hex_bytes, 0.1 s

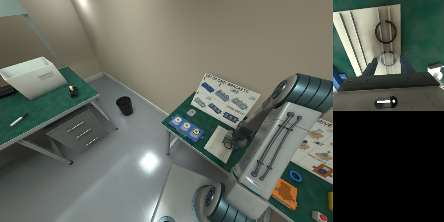R 436 745 323, 0 100 0, 75 0 -66, 65. Base. Camera 768, 0 76 65, 100 0 0

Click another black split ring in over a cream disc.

7FF7FC803800800800982800800800
